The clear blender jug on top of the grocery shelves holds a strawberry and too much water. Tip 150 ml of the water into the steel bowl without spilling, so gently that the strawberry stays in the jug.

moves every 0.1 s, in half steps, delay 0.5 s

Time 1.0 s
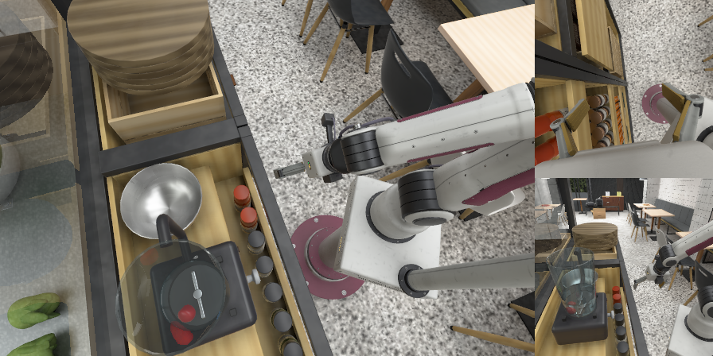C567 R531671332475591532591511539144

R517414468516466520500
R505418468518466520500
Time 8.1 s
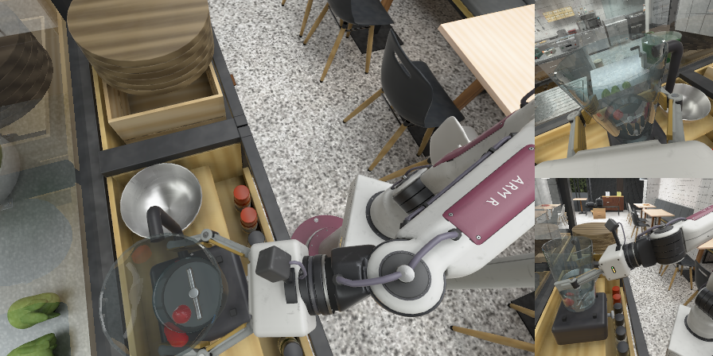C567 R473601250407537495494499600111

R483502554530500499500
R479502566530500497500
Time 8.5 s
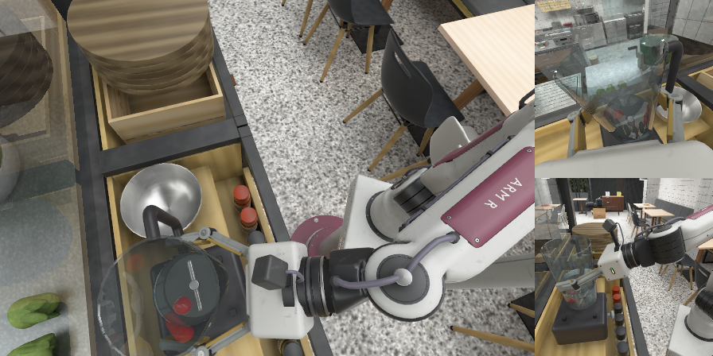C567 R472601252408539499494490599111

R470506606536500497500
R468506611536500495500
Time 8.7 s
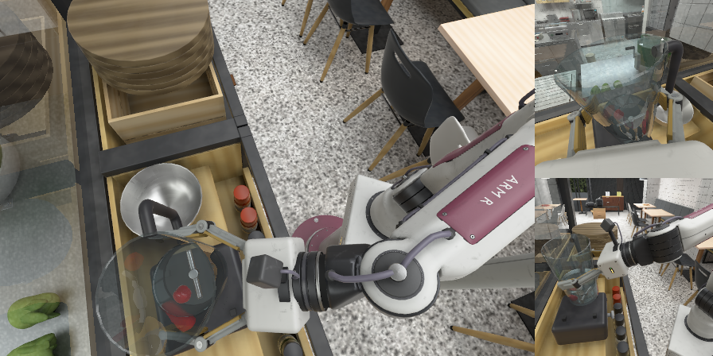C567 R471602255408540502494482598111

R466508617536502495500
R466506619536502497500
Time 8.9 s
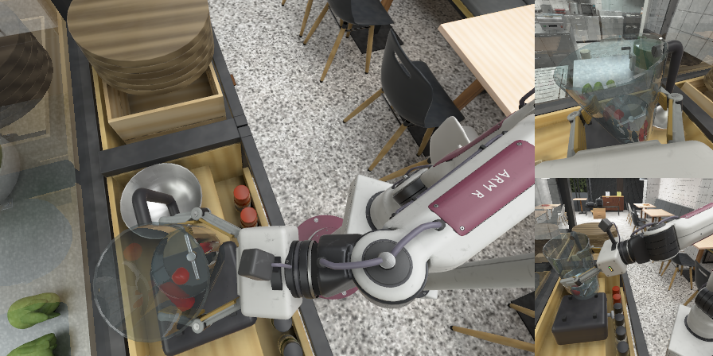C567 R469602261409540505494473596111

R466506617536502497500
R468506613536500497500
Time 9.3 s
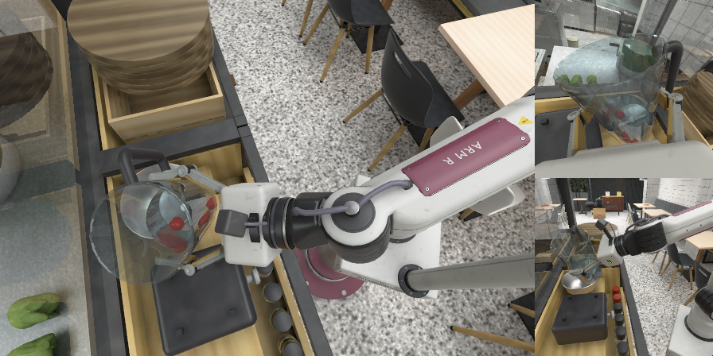C567 R464604279409540513492453588111

R477510580532502497500
R481512568530500497500
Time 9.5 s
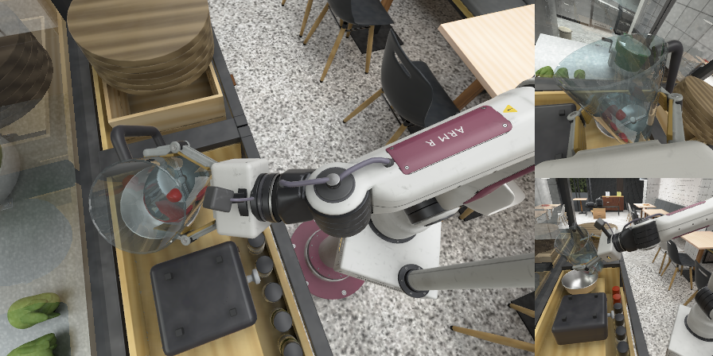C567 R460605290410540518491444582111

R485514554528500496500
R489514544526502498500
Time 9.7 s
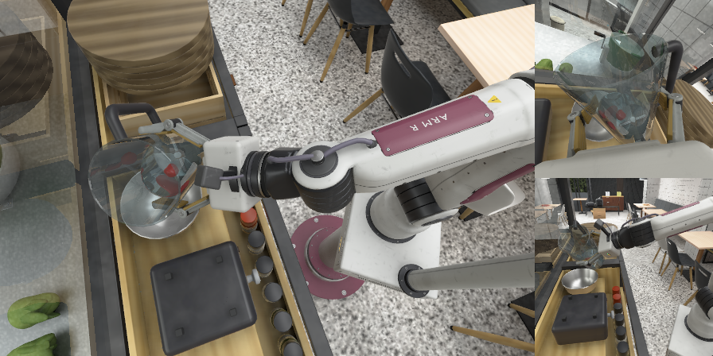C567 R457606301410539522491435576111

R489514530524502498500
R492514522522502498500
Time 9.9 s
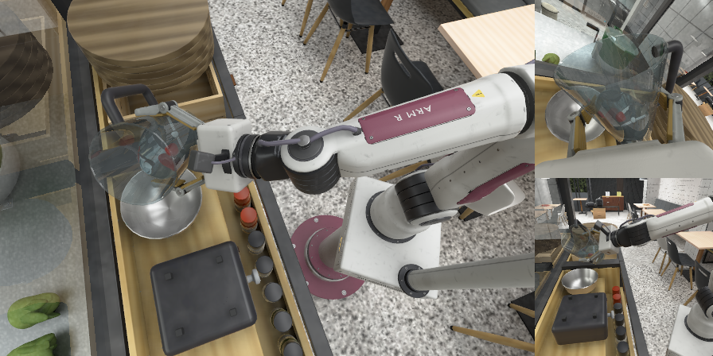C567 R454607310411537526490428569111

R496512512518500496500
R498512508518500498500
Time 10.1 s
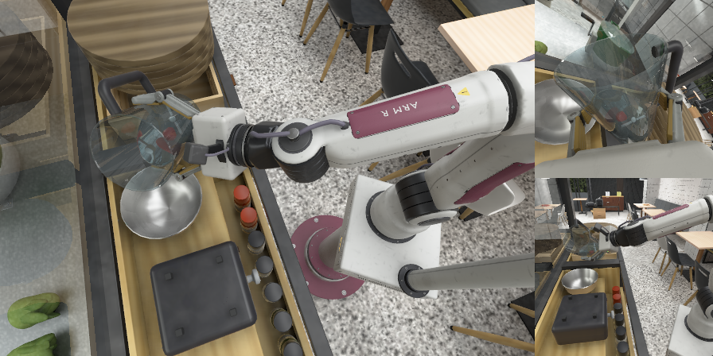C567 R452608316411535529489422562111

R500508502516500498500
R500506500514500498500
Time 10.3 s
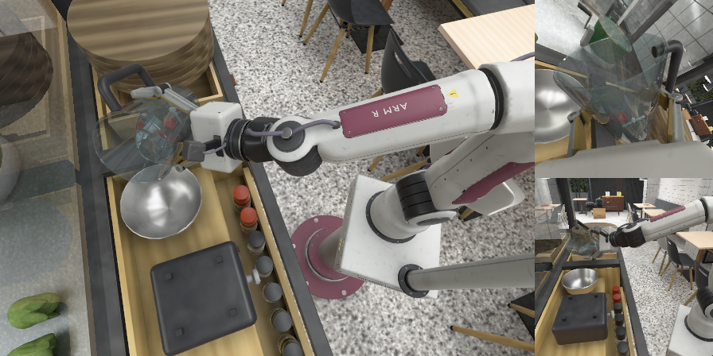C567 R451609321411534532489417555111

R502504498512500498500
R502504500510500498500
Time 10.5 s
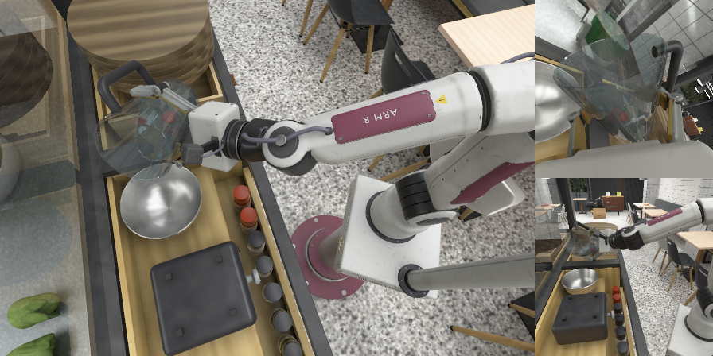C567 R450611323412532535489414550111

R502504498510500500500
R500502500508500500500
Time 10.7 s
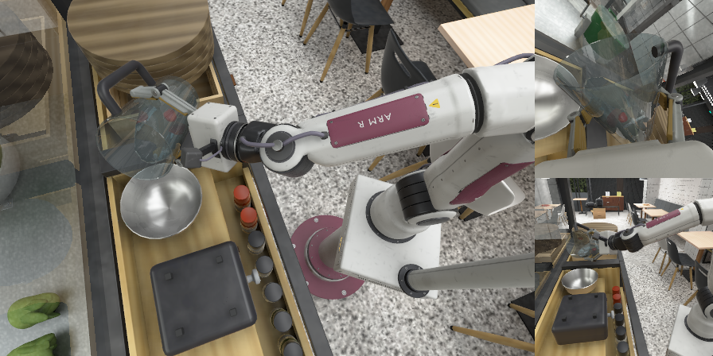C567 R450612324412531536488412545111

R500502498
R500500500506500498500
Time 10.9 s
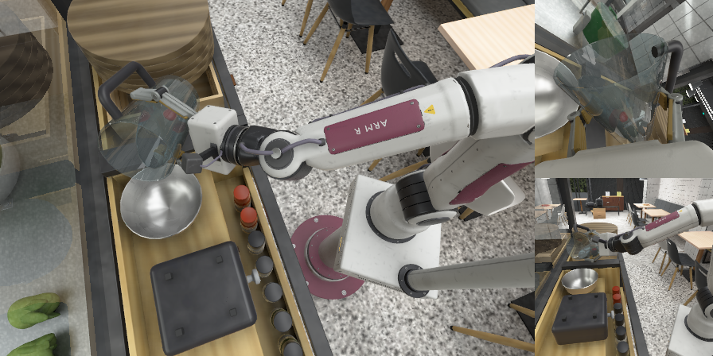C567 R450613324412530537487410542111

hold
hold
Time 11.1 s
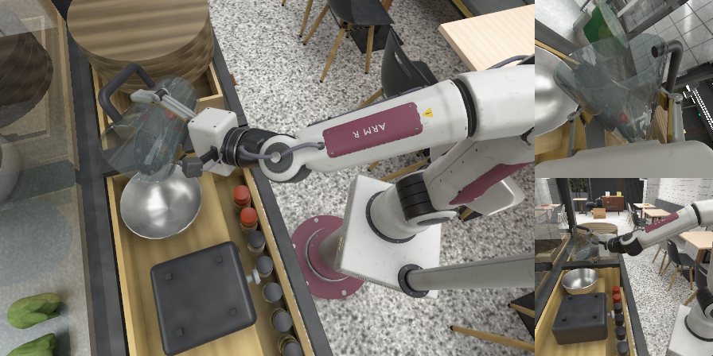C567 R450614324412529538487409539111

R502498500504500500500
hold
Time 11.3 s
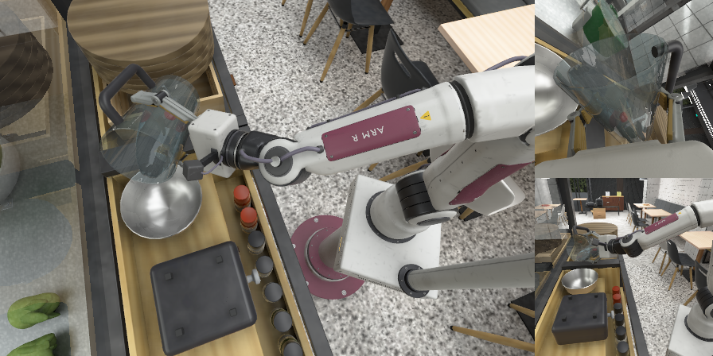C567 R450615324412528539487408537111

R502500498
R500498498504500500500
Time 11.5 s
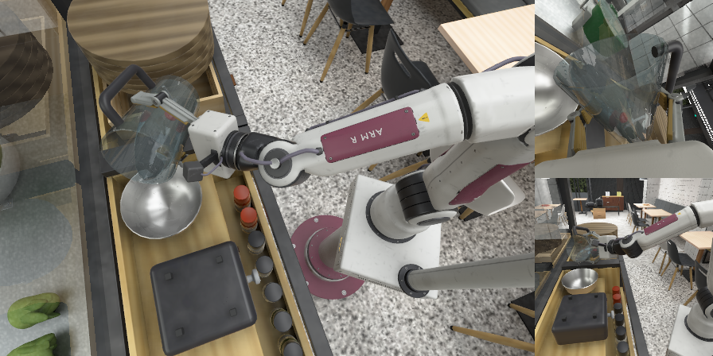C567 R450615324412528539487408536111

R500498498
R500498500
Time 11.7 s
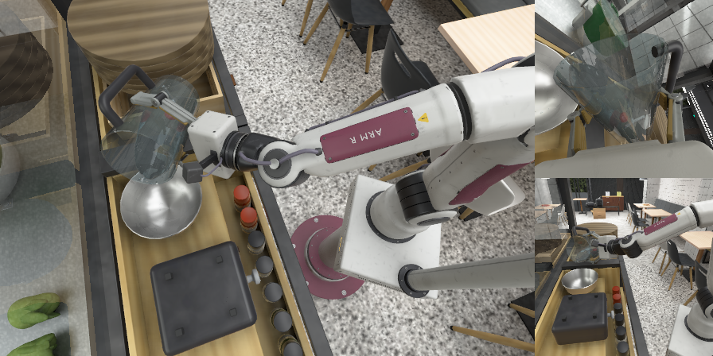C567 R450615324412528539486407535111

hold
R502498500504500500500
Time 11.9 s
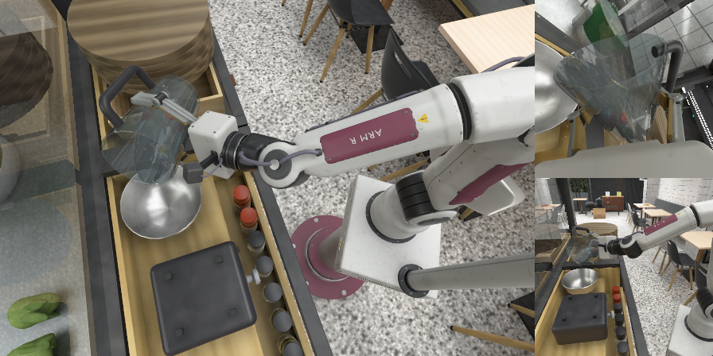C567 R450615324412528540486407535111

R502498500
R500498500504500500500
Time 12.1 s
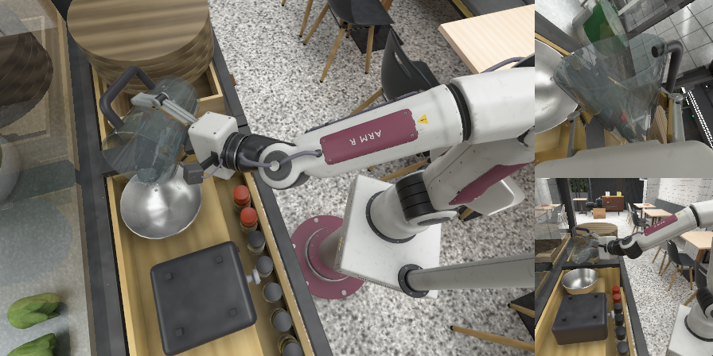C567 R450615323412528540486407534111

R500498500504500500500
R500498500
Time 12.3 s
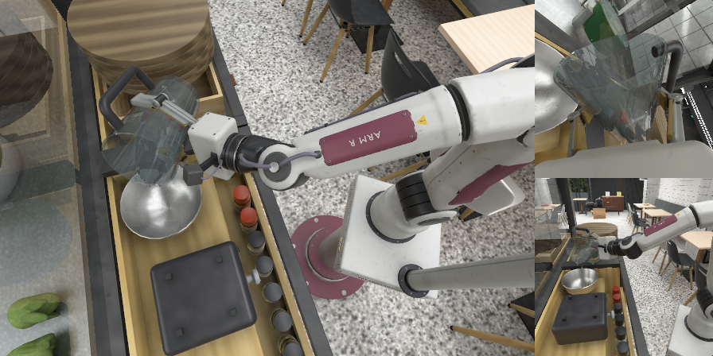C567 R450615323412527540486407534111

hold
R502498500504500500500
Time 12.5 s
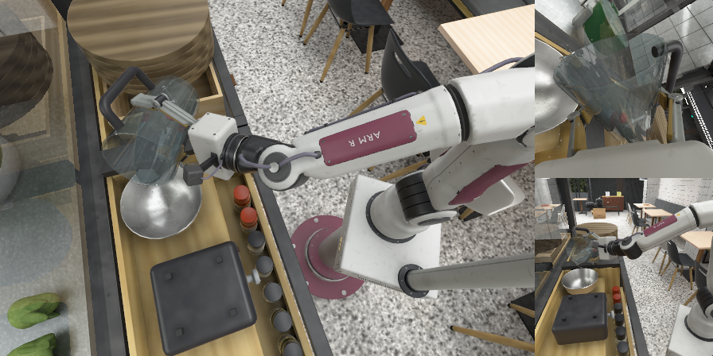C567 R450616323412527540486407534111

R502498500
hold
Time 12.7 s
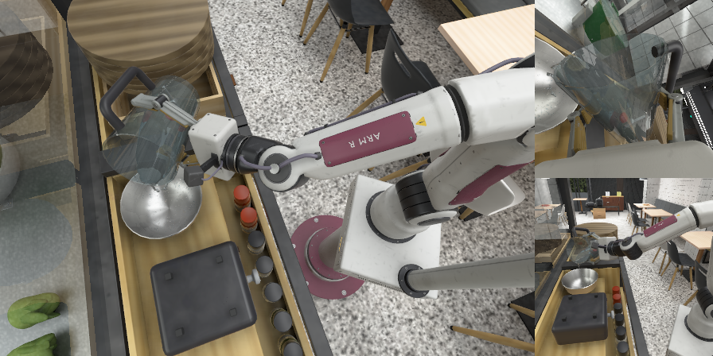C567 R450616323412527540486407533111

R500498498
R500498498504500500500
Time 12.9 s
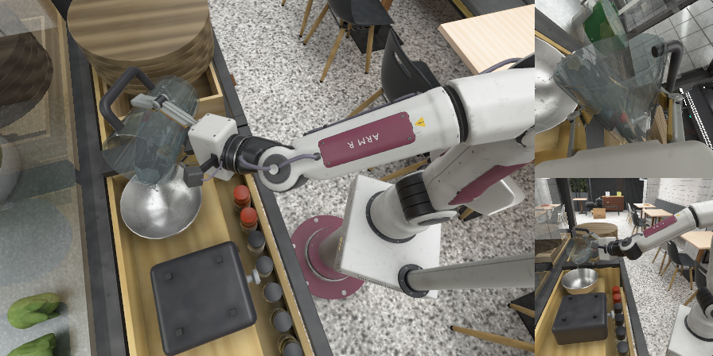C567 R450616323412527540486406532111

hold
R500498500
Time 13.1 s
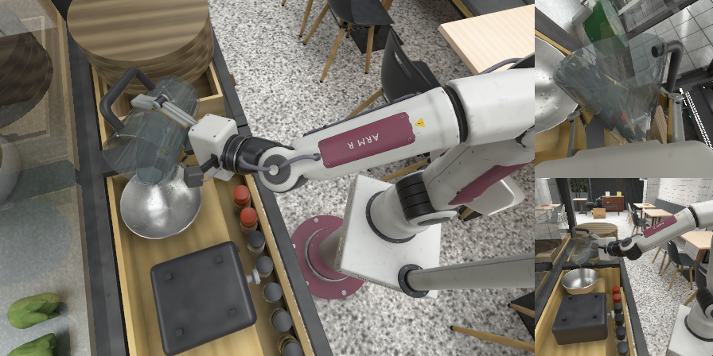C567 R450616323412527540486406532111

R500498500504500500500
hold
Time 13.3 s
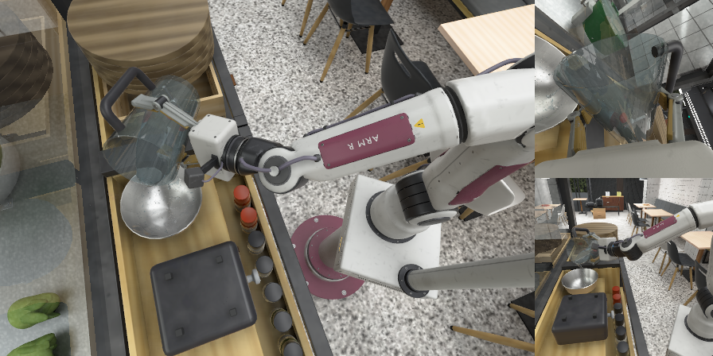C567 R450616323412526540486406532111

R502498500
R502498500
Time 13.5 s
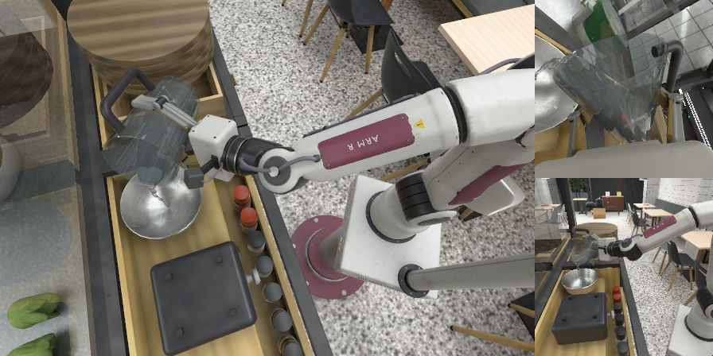C567 R450616323412526541486406531111

R502498500504500500500
hold
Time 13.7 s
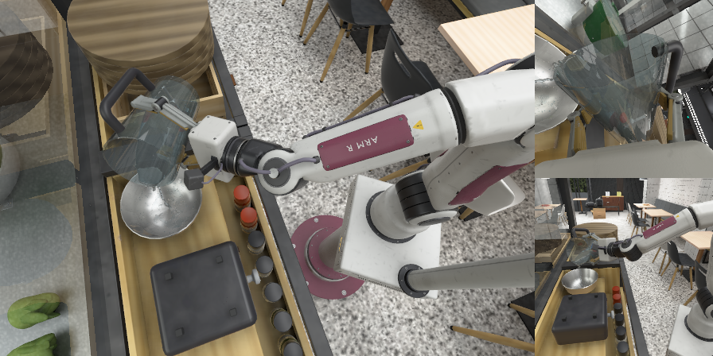C567 R450616323412526541486406531111

R500500500
R500500500504500498500
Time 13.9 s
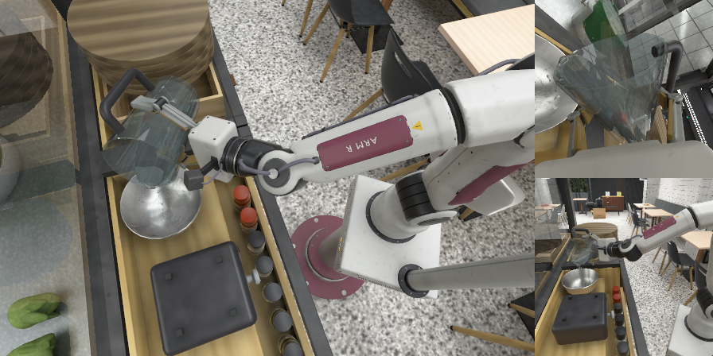C567 R450616323412526541486406530111

hold
hold
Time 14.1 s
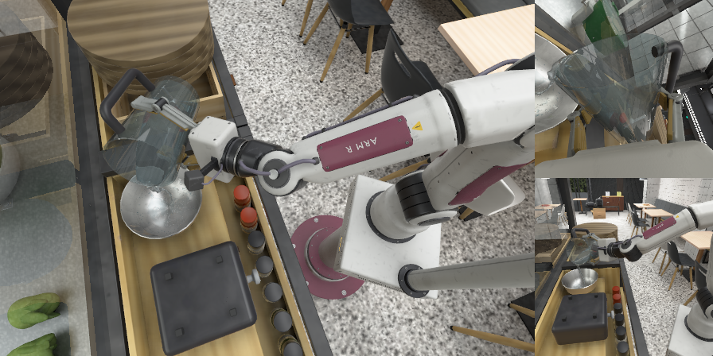C567 R450617323412526541486406530111

hold
R500498498504500500500
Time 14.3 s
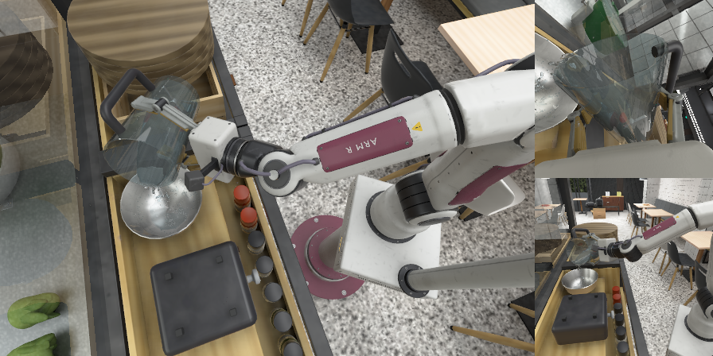C567 R450617323412525541486405529111

hold
hold
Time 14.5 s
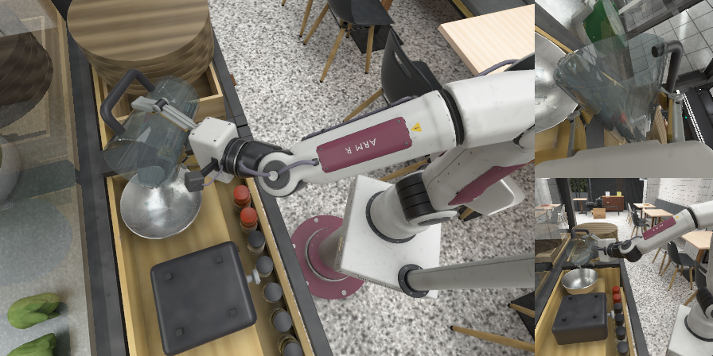C567 R450617323412525541486405529111

R502498500
R502498500504500500500
